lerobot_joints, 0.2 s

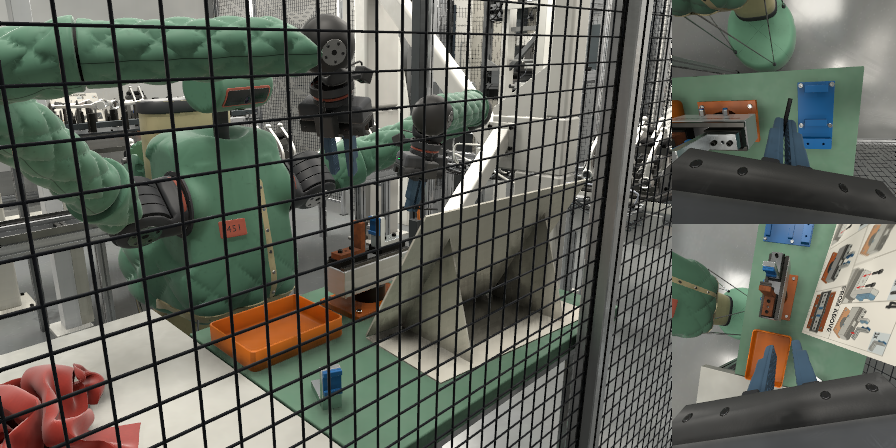R joints 136 41 -107 113 -38 79 -47, 573 -61 1138, -17 29 -94, 92 40 -4, 22. L joints 135 67 -111 137 128 -90 52, 447 257 990, -17 -11 -98, 27 95 -15, 4. Torso joints 451. Camera 1281 -689 1310, -73 63 -28, 66 75 -2
{"right_j1.pos": 136.1, "right_j2.pos": 41.1, "right_j3.pos": -106.6, "right_j4.pos": 112.9, "right_j5.pos": -37.7, "right_j6.pos": 79.4, "right_j7.pos": -47.4, "right_grip.pos": 20, "left_j1.pos": 134.8, "left_j2.pos": 66.7, "left_j3.pos": -111.0, "left_j4.pos": 137.1, "left_j5.pos": 127.6, "left_j6.pos": -89.9, "left_j7.pos": 51.5, "left_grip.pos": 4, "t1.pos": 451.0}

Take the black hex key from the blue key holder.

{"right_j1.pos": 138.4, "right_j2.pos": 39.7, "right_j3.pos": -109.9, "right_j4.pos": 113.8, "right_j5.pos": -30.2, "right_j6.pos": 72.6, "right_j7.pos": -27.5, "right_grip.pos": 20, "left_j1.pos": 136.9, "left_j2.pos": 64.7, "left_j3.pos": -106.0, "left_j4.pos": 135.0, "left_j5.pos": 131.1, "left_j6.pos": -88.3, "left_j7.pos": 44.3, "left_grip.pos": 0, "t1.pos": 450.4}
